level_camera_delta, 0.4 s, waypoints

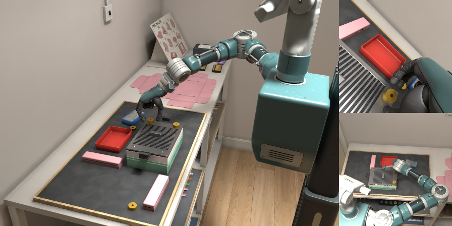R -64 626 1114, 1 100 0, -99 1 11, 41, tips 15 19 124, 24 75 126, 6 74 126, -10 40 66, -22 39 60. Base. Camera 743, 1 48 88, 100 -2 0

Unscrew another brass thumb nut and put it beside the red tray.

R500502500501602501488t500506501i500492500m500492500r500501499l500500500 B500500500
